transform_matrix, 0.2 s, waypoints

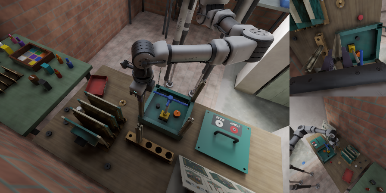R 768 -109 246, 0 0 -100, -100 -1 0, 22. Base. Camera 1059 35 748, -50 -22 -84, -45 89 3
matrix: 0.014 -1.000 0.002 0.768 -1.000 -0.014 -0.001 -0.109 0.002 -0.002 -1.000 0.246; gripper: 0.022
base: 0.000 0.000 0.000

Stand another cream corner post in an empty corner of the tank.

matrix: 0.005 -1.000 0.003 0.768 -1.000 -0.005 -0.001 -0.109 0.001 -0.003 -1.000 0.221; gripper: 0.012
base: -0.001 -0.001 0.000
